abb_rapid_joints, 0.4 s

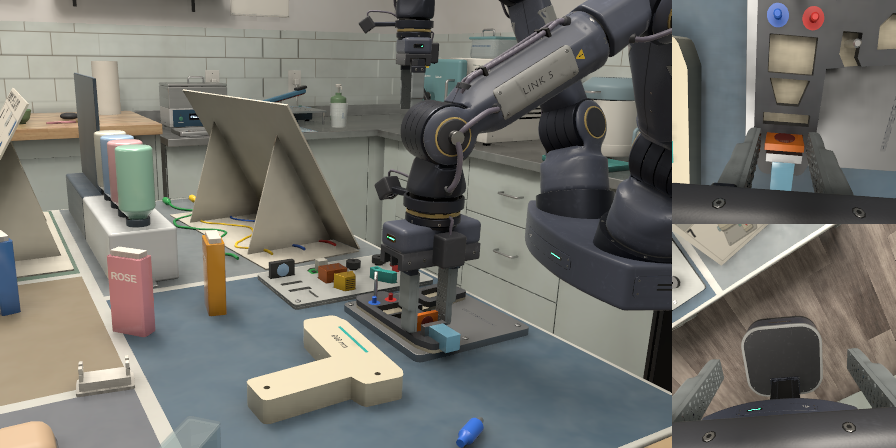R joints -29 27 6 80 -19 85 38, 444 -42 1102, 0 0 -100, 0 -100 0, 110. L joints 31 36 7 78 -25 60 -79, 498 453 887, 0 -1 -100, -91 -42 0, 40. Torso joints 494. Base. Camera 652 1169 1195, -6 -96 -26, -100 5 2
T_ROB_R: MoveAbsJ [-28.6,27.5,6.1,79.6,-19.4,85.1,38.0], vmax, fine, tool0;
T_ROB_R: g_MoveTo 110.0;
T_ROB_L: MoveAbsJ [30.7,36.1,7.2,77.5,-25.4,60.1,-78.8], vmax, fine, tool0;
T_ROB_L: g_MoveTo 39.9;
Set_torso [494.5];
Set_base [0.0,0.0,0.0];

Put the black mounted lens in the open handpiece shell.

T_ROB_R: MoveAbsJ [-28.6,27.4,6.1,79.7,-19.4,85.0,38.0], vmax, fine, tool0;
T_ROB_L: MoveAbsJ [30.3,35.0,7.4,77.2,-25.1,61.7,-78.9], vmax, fine, tool0;
